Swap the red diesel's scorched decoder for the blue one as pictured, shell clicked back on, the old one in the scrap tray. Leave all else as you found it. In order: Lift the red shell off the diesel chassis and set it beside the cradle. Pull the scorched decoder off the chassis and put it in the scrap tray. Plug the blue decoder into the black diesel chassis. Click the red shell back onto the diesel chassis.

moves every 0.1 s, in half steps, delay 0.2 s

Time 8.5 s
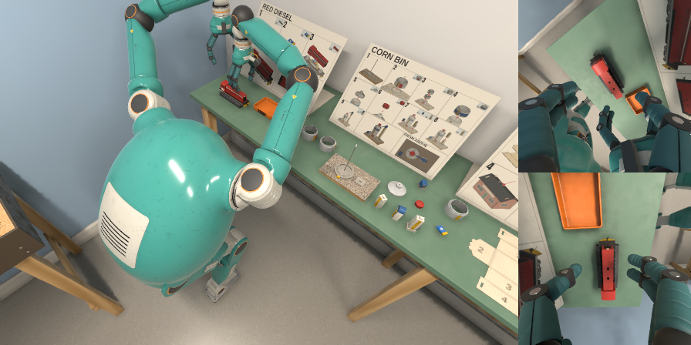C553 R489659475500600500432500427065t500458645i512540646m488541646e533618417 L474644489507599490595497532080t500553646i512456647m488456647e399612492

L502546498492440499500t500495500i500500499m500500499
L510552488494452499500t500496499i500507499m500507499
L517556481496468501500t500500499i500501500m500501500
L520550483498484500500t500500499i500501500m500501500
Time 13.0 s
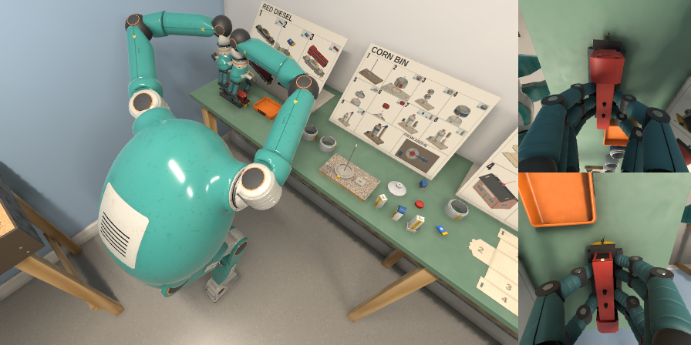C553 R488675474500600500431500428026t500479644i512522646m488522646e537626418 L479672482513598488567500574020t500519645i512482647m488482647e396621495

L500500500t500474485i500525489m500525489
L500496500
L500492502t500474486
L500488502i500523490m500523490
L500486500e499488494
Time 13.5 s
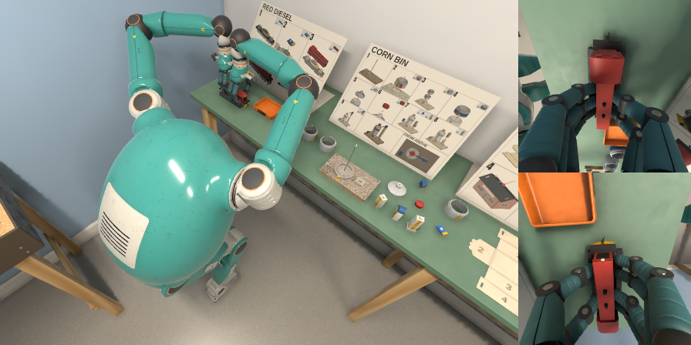C553 R488675474500600500431500428026t500479644i512522646m488522646e537626418 L479672482513598488567501574016t500517645i512484646m488484646e396621495

L500488500
hold
hold
hold
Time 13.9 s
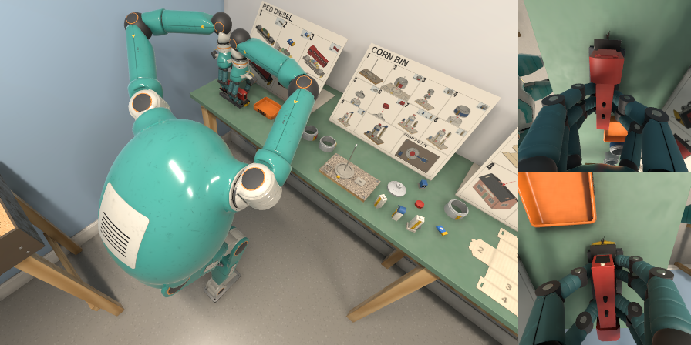C553 R488675474500600500431500428026t500479644i512522646m488522646e537626418 L479669482513598488567500574016t500516644i512484646m488484646e396620495

R500506502t500501500i500498500m500498500 L499476504
R500502502t500501500i500499500m500499500 L491456509
R502502500t500498500i500502500m500502500 L470466527
R502498500t500497500i500503500m500503500 L448486543
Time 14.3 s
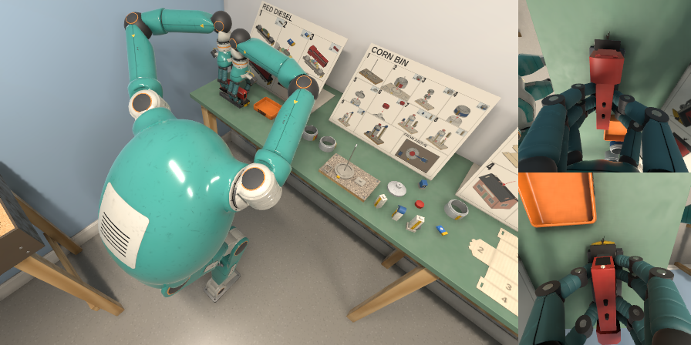C553 R488675474500600500431500428026t500479644i512522646m488523646e536626419 L478665483513598488567500574016t500516644i512484646m488484646e396619494

R500484502t500495500i500504500m500504500 L436498529
R498466500i500504500m500504500 L435502498
R500458498t500496501 L439504463498500502500
R498458500502500502500t500496501i500502500m500502500 L446510444
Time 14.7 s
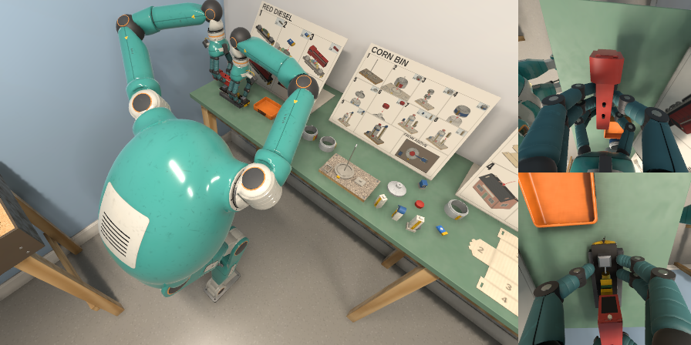C553 R488674475500600500431500428032t500476644i512525646m488525646e536625418 L469662489513598488567500574016t500516644i512484646m488484646e388621492

R489470510507500507500 L460530450
R481484519512500514500i500501500 L473550468
R479490524515500518500m500501500 L487560484
R481492521515500516500t500499500 L497556494
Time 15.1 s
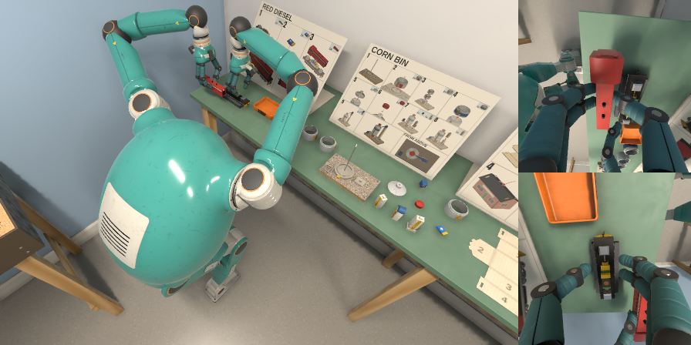C553 R487665475498600502431500428039t500471645i512528646m488528646e535621417 L457665480512598487567501574016t500516644i512484646m488484646e376625489

R490496512 L500538500
L500522500
hold
hold
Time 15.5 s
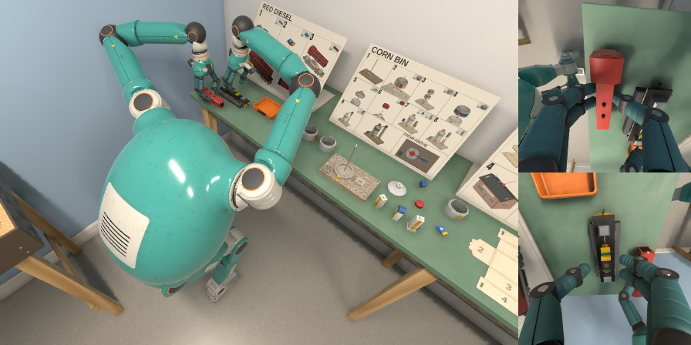C553 R483664480488599511431500428041t500470645i512528646m488529646e537622417 L456677477512598487567502574016t500516644i512484646m488484646e374628488

hold
Rt500504500i500496500m500497500 Lt500480490i500518493m500518493
Rm500496500 L500500500t500493497i500506498m500506498
Rt500504500i500496500m500496500 Lt500501500i500499500m500499500
Ri500499500m500499500 L500494500t500502500i500498500m500498500
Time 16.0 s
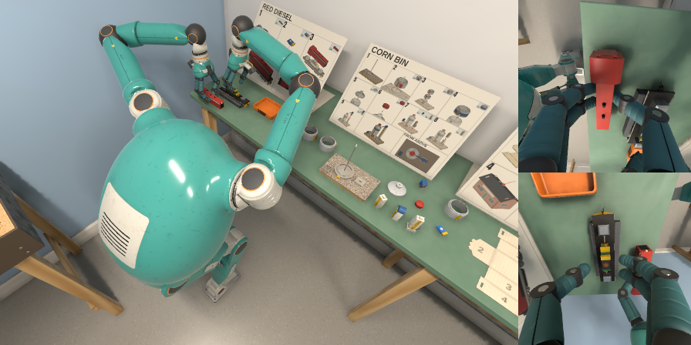C553 R483664480488599511431500428036t500473645i512526646m488527646e537622417 L455677477512598487567502574017t500517645i512484646m488484646e373628488

Rt500505499i500496500m500496500 L500468500t500503500i500497500m500497500
Rt500501500i500499500m500499500 L502444502t500503500i500496500m500496500
Rt500504499i500497499m500497499 L516436510503500504500t500505500i500495500m500495500
Rt500498501i500501501m500500501 L534444521508500509500
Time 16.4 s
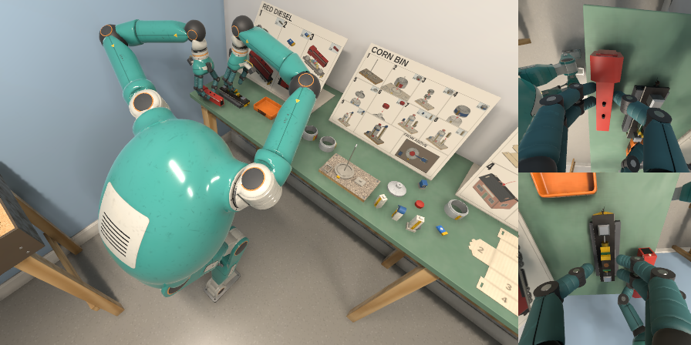C553 R483664480488599511431500428030t500476645i512523646m488524646e537622417 L456673478512598487567501574022t500520645i512481647m488481646e374628488

R500500500i500501501m500501501 L554468532512500512500
L565494538514498514500t500501501
L558518535514498512500e574480519
L545532527511498508500e555488512
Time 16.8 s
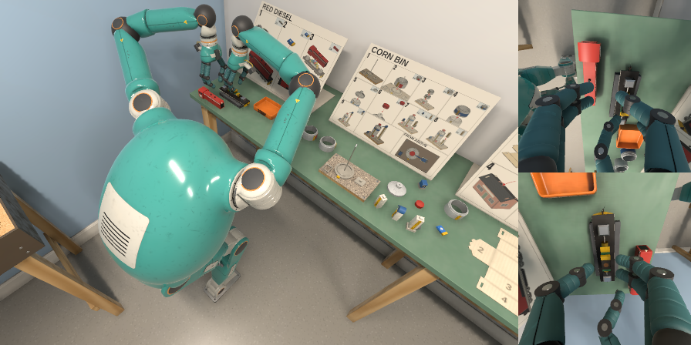C553 R483664479488599511431500428031t500475646i512524647m488524647e537622417 L466663484504600495567501574031t500525645i512477647m488477647e390621493

R496506501 L525534516507498505500
R494512501502498500500 L509536505
R496514503 L500532500
R498512502500498500500 L498524500
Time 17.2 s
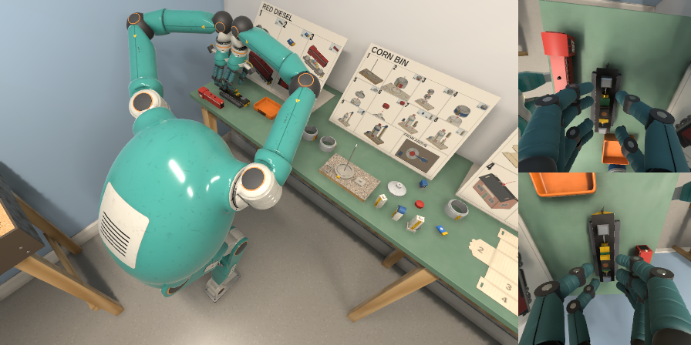C553 R482665480488599512431500427032t500475646i512524647m488524647e537623417 L472671488499600500566501575031t500525646i512476647m488477647e398621496

R498508500 L498512500
hold
L500500500
hold
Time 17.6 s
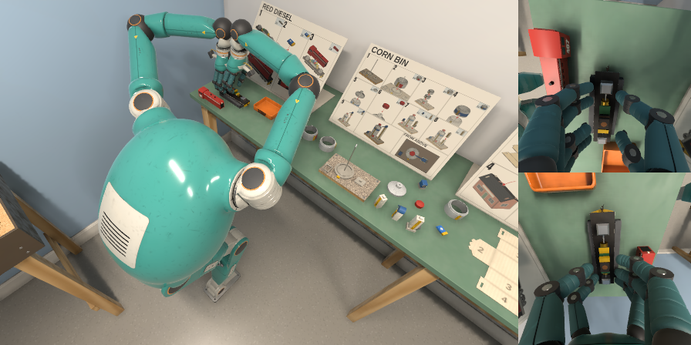C553 R481667480488599512432500427032t500475646i512524647m488524647e537624418 L472674488499600500566501575031t500525646i512476647m488477647e397622496

Rt500503500i500497500m500496500 Lt500495500i500504500m500504500
R498506502t500504499i500496499m500497499 L502500500500502500500t500494500i500505500m500505500
R496510503t500503500i500497500m500497500 L502500502500504500500t500494500i500505500m500505500
R497512505t500503499i500497499m500497499 L502500502t500495500i500505500m500505500
R497512505t500499500i500499500m500500501 Lt500497499i500502500m500502500
R496512503t500500501m500499500 Lt500494498i500504499m500504499
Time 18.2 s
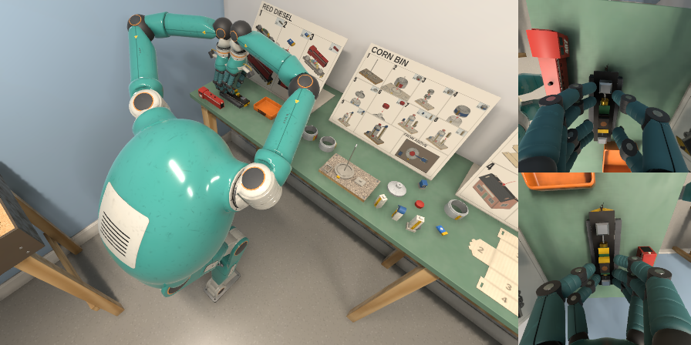C553 R481668480488599512432500427025t500478645i512520647m488521647e536625418 L472674488500600500567500574020t500518646i512482647m488482647e398622496

R496512503t500500501i500501500 Lt500498500i500501500m500501500
L500502500t500496499i500503499m500503499
R500502500 L500506500t500496499i500503499m500503499
L500514500t500498499i500502499m500501499
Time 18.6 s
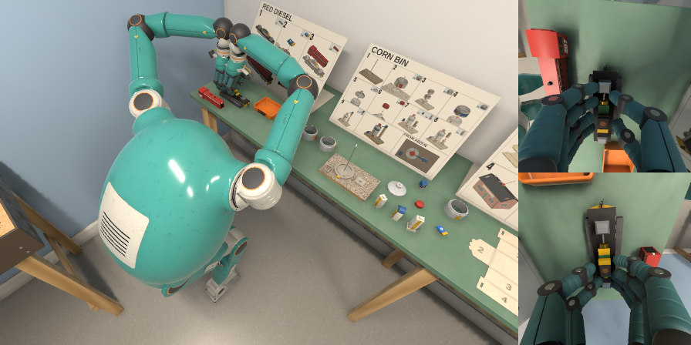C553 R480671481488599512432500427024t500479646i512520646m488520647e536626419 L472674488500600500567500574014t500515645i512483646m488484646e398622496

L500520500i500502500m500501500
L498522500
Lt500497500i500504500m500502500
Lt500496499m500502500
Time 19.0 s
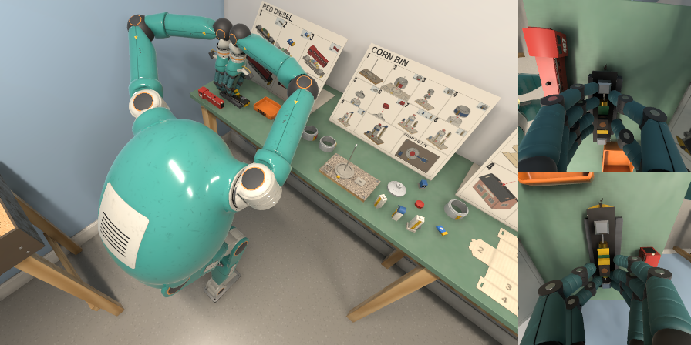C553 R480670481488599512432501427024t500479646i512521646m488520647e536626419 L473675488500600500567499574012t500514644i512484645m488486645e398622496

Lt500495499i500505500m500503500
Rt500505500i500496500m500496500 Lt500494498i500505499m500503499
R500500502500498502500t500506500m500495500
R503500504t500506499i500495500m500495500
R503502504500498500500t500506499i500495500m500495500
R500502502t500506500i500495500m500495500
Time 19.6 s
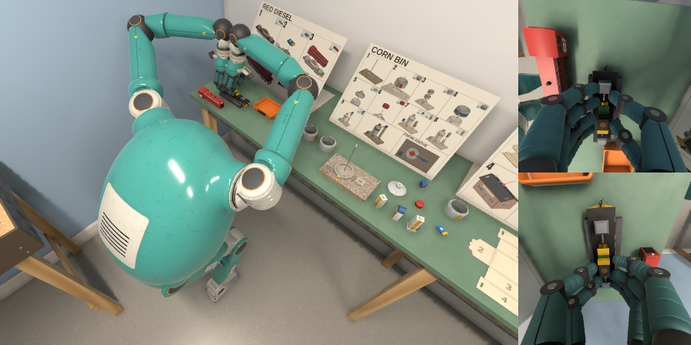C553 R480670481487598512432500426017t500483646i512518646m488517647e537626419 L473675488500600500567499574011t500513644i512485645m488487645e398622496

Rt500501500i500499500m500499500
Rt500506497i500496498m500495498
Rt500512494i500492497m500491496
Rt500517492i500488495m500488495
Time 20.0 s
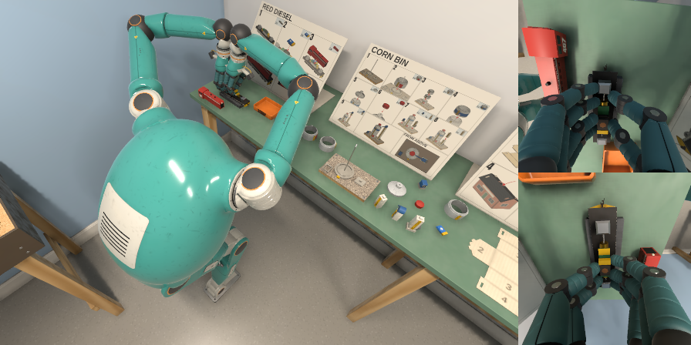C553 R481670481487598512433500426011t500486645i512515646m488514647e537626419 L473675488500600500567499574011t500513644i512484645m488486645e398622496

R500500502
R500498502m500488495
R500494502
R500492502
R500486502
R502488502
R500494502
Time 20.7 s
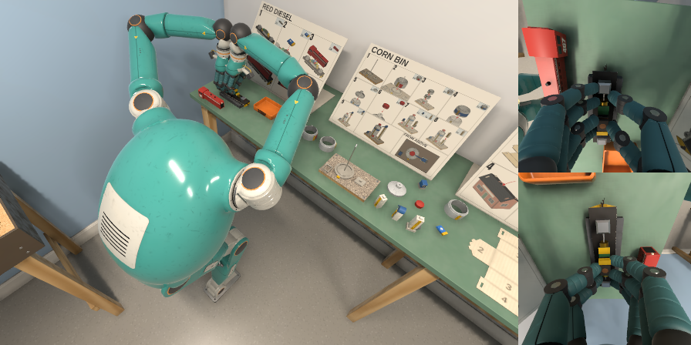C553 R480669481487598512433500426010t500487645i512515646m488514646e536625419 L473675488500600500567499574011t500513644i512484645m488486645e398622496

hold
R500500502
hold
R504498501 L498518500t500496499i500504500m500502500
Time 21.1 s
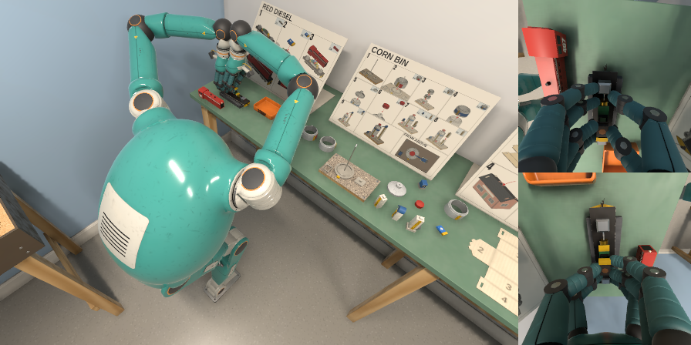C553 R481668481487598512433500426010t500487645i512515646m488514646e536625418 L473675488500600500567499574011t500513644i512484645m488486645e398622496

R515480492498506500500 L498510500t500499500i500501500m500501500
R529462481498514498500 L498504500t500501500i500499500m500499500
R547468476496530499500 L498502500t500502500i500498500m500498500
R557486477492546499500 L498496500t500504500i500496500m500496500
R561498476489556498500 L498470500t500505500i500495500m500495500
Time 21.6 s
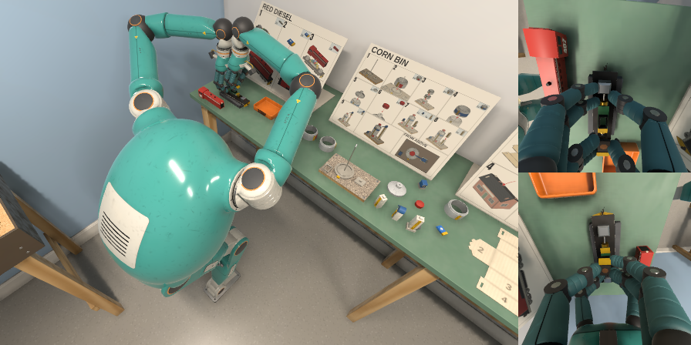C553 R484663479488599512429500429010t500487645i512515646m488514646e538622416 L472675488500600500567500574012t500514644i512484645m488486645e398622496

R561500476489558498500 L490444502t500512501i500490501m500490501
R561500476489556498500 L459446507t500511501i500492501m500490501
R561502476489556498500 L423462512i500494501m500492501
R559502478489556498500 L401480514t500504501
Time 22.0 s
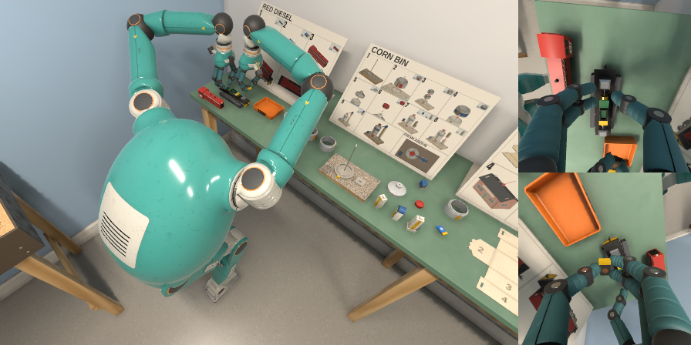C553 R497661473494599509408498462010t500487645i512515646m488514646e546619411 L471668488500600500567500574023t500520644i512479645m488481645e397621495

R557502479491556497500 L401488514500500500500
R559508478491556497500 L421494511
R554518481491550497500e523496476 L444496507t500501500i500499500m500499500
R535532488494530499500 L470498505
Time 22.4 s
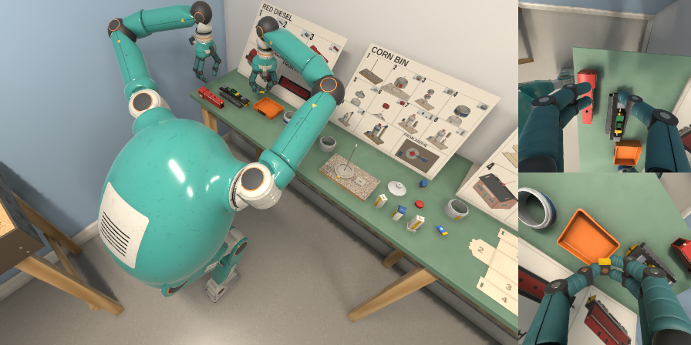C553 R510662468499600504400498504010t500487645i512515646m488514646e552617405 L452662491500600500567500574038t500528645i512473646m488473646e379624490

R512538496
R502526500500502500500
R500510500
hold
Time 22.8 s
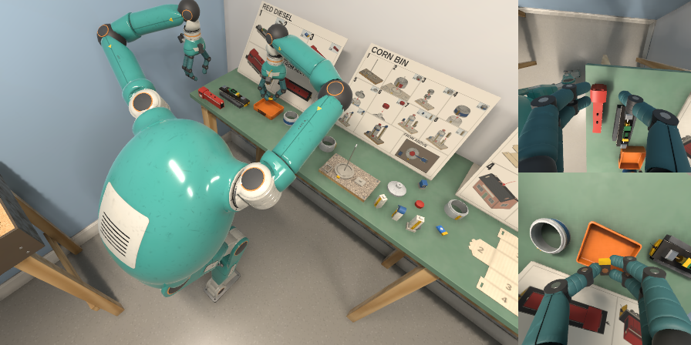C553 R518668465500600500404500528010t500487645i512515646m488514646e556619402 L444662492500600500567500574040t500529645i512472646m488472646e373627487

hold
R491516495
R486532490
R489534492
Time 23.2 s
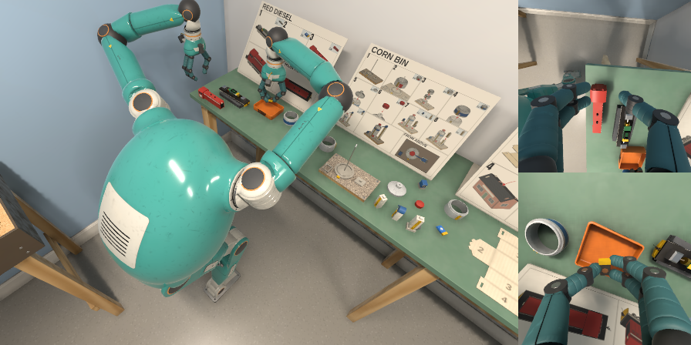C553 R518669465500600500404500528010t500487645i512514646m488514646e556619402 L445662492500600500567500574040t500529645i512472646m488472646e373627487

R495530497
R498524498
R500518500
R500512500
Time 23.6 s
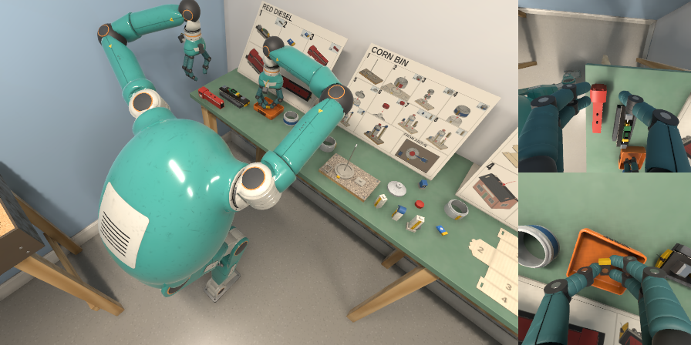C553 R516676464500600500404500528010t500487645i512515646m488514646e557621402 L445662492500600500567500574040t500529645i512472646m488472646e373627487

hold
hold
hold
R500498500t500508497i500494498m500494498
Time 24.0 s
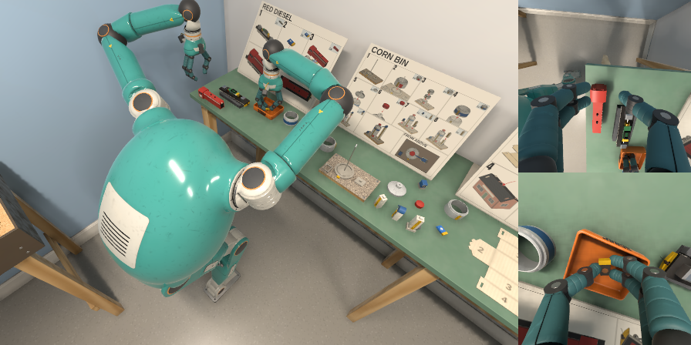C553 R516678464500600500404500528010t500487645i512515646m488514646e558623402 L445662492500600500567500574040t500529645i512472646m488472646e373627487

Rt500499500i500499500m500499500
R500496500t500498500i500502500m500502500
R500492500t500498500i500503500m500503500
R500466502t500497500i500504500m500504500
R504438499t500492500i500508500m500508500
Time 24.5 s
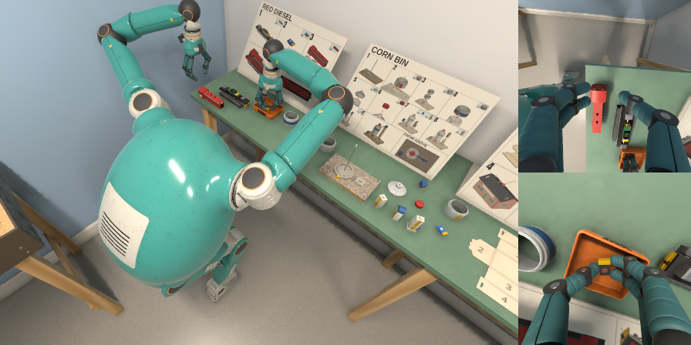C553 R516678464500600500404500528013t500484646i512515646m488515647e558622402 L445662492500600500567500574040t500529645i512472646m488472646e373627487

R518424487500498500500t500491500m500508500
R538430470500494498500t500493500
R565452451500492498500t500496500i500503500
R587478435500490498500
